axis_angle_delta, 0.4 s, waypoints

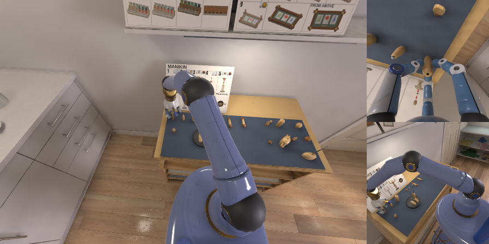R 570 278 60, 0 0 -100, 14 99 0, 21, tips 0 -18 147, 16 9 148, -16 9 148. Base. Camera 12 157 789, 57 5 -82, 9 -100 0

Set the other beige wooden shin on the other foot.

position: 0.0 0.0 0.7; gripper: 0.4; thumb: 0.0 0.5 -0.3; index: -0.8 -0.5 -0.5; middle: 0.8 -0.5 -0.5
base: 0.0 0.0 0.0
